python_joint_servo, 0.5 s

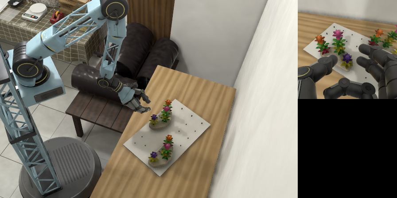R joints 16 52 -2 142 20 -67 98, 563 -258 1056, 61 -54 -58, -66 -75 0, 40, tips 0 -33 176, 30 32 178, 0 30 178, -30 -25 119. Torso joints 758. Base. Camera 29 -1176 2470, 32 53 -79, 88 -47 4
arm.servo_j([0.281, 0.903, -0.034, 2.479, 0.351, -1.167, 1.705])
arm.gripper.move(0.040)
arm.move_thumb(0.000, -0.033, 0.176)
arm.move_index(0.030, 0.032, 0.178)
arm.move_middle(0.000, 0.030, 0.178)
arm.move_ring(-0.030, -0.025, 0.119)
torso.move(0.758)
base.move(0.000, 0.000, 0.000)

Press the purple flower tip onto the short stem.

arm.servo_j([0.274, 0.904, -0.036, 2.484, 0.356, -1.174, 1.709])
arm.gripper.move(0.041)
arm.move_thumb(0.000, -0.033, 0.175)
arm.move_index(0.030, 0.030, 0.178)
arm.move_middle(0.000, 0.031, 0.179)
arm.move_ring(-0.030, -0.013, 0.147)
